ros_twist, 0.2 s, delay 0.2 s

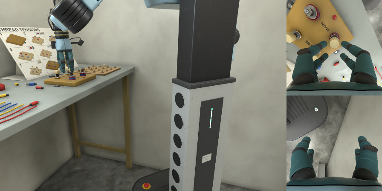R 134 -260 528, 22 -1 -98, 88 -42 20, 112, tips 19 -66 131, 19 66 131, -19 66 131, -19 -66 131. L 305 447 917, 0 0 -100, -100 -10 0, 33, tips 19 24 131, 19 -25 131, -19 -24 131, -19 24 131. Base. Camera -653 503 1076, 86 -40 -31, -42 -91 -1

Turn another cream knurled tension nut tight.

right_twist: {linear: {x: 0.000, y: 0.000, z: 0.000}, angular: {x: 0.00, y: 0.00, z: 0.00}}
right_gripper: {position: 0.112}
right_thumb: {thumb_x: 0.000, thumb_y: 0.000, thumb_z: 0.000}
right_index: {index_x: 0.000, index_y: 0.000, index_z: 0.000}
right_middle: {middle_x: 0.000, middle_y: 0.000, middle_z: 0.000}
right_ring: {ring_x: 0.000, ring_y: 0.000, ring_z: 0.000}
left_twist: {linear: {x: -0.021, y: -0.030, z: -0.001}, angular: {x: 0.03, y: 0.00, z: 1.94}}
left_gripper: {position: 0.033}
left_thumb: {thumb_x: 0.000, thumb_y: 0.000, thumb_z: 0.000}
left_index: {index_x: 0.000, index_y: 0.000, index_z: 0.000}
left_middle: {middle_x: 0.000, middle_y: 0.000, middle_z: 0.000}
left_ring: {ring_x: 0.000, ring_y: 0.000, ring_z: 0.000}
cmd_vel: {linear: {x: 0.000, y: 0.000}, angular: {z: 0.00}}
